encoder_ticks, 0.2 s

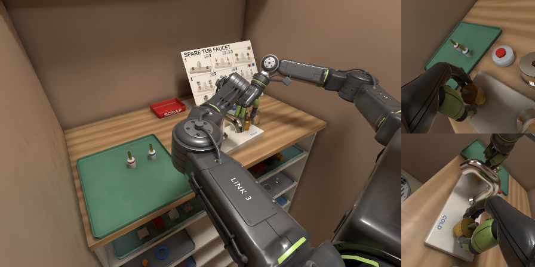R joints 93 55 -86 78 122 -77 -60, 512 -270 64, -1 0 -100, 15 99 0, 35, tips 16 22 124, 24 71 125, 6 73 125, -10 43 56, -22 42 51. L joints 98 -9 -92 60 68 -112 122, 535 -40 68, 0 0 -100, -52 -85 0, 35, tips 15 -21 124, 24 -72 125, 6 -70 125, -10 -43 56, -22 -42 51. Torso joints 307. Base. Camera 111 354 505, 60 -56 -57, -69 -72 -1
3109,2679,1065,2940,3436,1169,1366,35,16,22,124,24,71,125,6,73,125,-10,43,56,-22,42,51,3162,1942,998,2735,2820,768,3432,35,15,-21,124,24,-72,125,6,-70,125,-10,-43,56,-22,-42,51,307,0,0,2048

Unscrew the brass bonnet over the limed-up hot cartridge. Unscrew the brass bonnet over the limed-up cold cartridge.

3113,2702,1059,2984,3407,1218,1456,22,16,22,124,24,71,125,6,72,125,-10,43,56,-22,42,51,3164,1969,997,2788,2808,798,3385,22,15,-22,124,24,-71,125,6,-70,125,-10,-42,56,-21,-41,51,307,0,0,2048
